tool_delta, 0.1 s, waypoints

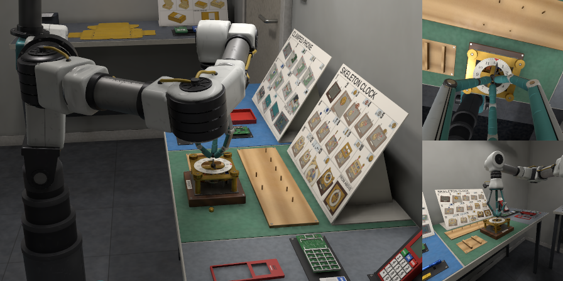R 3 575 1307, 0 100 0, -19 0 -98, 8, tips 0 -10 199, 9 5 199, -9 5 200. Camera 683, 0 38 92, 100 1 0

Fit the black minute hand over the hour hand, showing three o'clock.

R500501501500500501492t500505498i494497498m506496497
